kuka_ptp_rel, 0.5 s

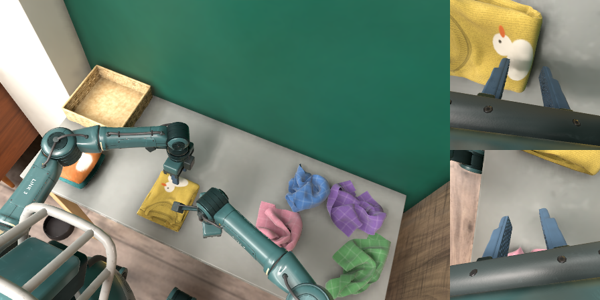R joints 130 49 -120 125 -71 72 -53, 375 -172 893, 8 8 -99, 86 50 12, 40. L joints 96 5 -96 68 103 -90 -29, 498 -17 837, -10 0 -99, 99 -1 -10, 43. Torso joints 249. Base. Camera 75 -297 1911, 46 15 -88, 39 -92 5

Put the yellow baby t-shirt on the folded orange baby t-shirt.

L: PTP_REL {A1 -2.35, A2 0.25, A3 -0.84, A4 1.38, A5 -1.81, A6 2.10, A7 0.98}
